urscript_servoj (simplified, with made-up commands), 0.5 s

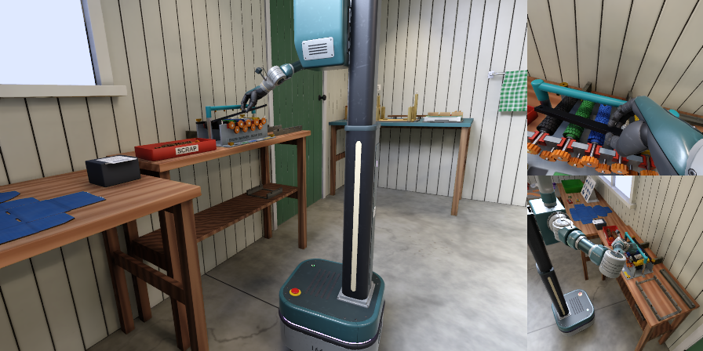R joints 86 73 -113 126 -161 43 -67, 505 -195 974, 23 39 -89, 95 -30 11, 10, tips 18 35 124, 23 59 125, 6 62 125, -10 43 56, -22 42 51. Torso joints 764. Base. Camera -290 1073 1015, 47 -84 -25, -88 -48 -4
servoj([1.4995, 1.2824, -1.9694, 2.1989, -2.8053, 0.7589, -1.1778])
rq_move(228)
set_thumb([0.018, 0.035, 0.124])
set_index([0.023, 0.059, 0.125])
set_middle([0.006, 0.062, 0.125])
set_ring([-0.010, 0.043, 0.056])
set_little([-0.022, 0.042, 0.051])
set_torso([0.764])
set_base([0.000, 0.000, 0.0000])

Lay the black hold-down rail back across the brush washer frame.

servoj([1.5170, 1.2647, -2.0242, 2.1823, -2.8544, 0.7465, -1.1277])
rq_move(255)
set_thumb([0.017, 0.052, 0.117])
set_index([0.022, 0.053, 0.123])
set_middle([0.006, 0.051, 0.120])
set_ring([-0.011, 0.043, 0.056])
set_torso([0.762])
set_base([0.000, 0.000, -0.0001])
